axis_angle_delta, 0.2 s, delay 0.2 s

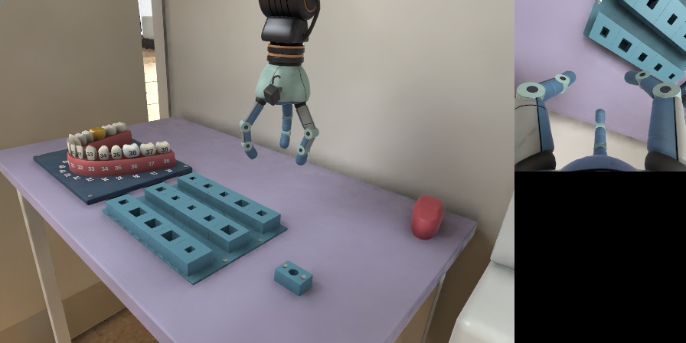R 500 77 115, 0 0 -100, 2 100 0, 81, tips 0 -48 147, 42 24 146, -42 24 146. Base. Camera 28 -308 335, 67 62 -40, 69 -72 4

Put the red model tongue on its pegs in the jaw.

position: 2.4 -3.6 -0.1; rotation: 0.01 -0.02 -1.00 17.4; gripper: 8.1; thumb: 0.0 0.0 0.0; index: 0.0 0.0 0.0; middle: 0.0 0.0 0.0
base: 0.0 0.0 0.0
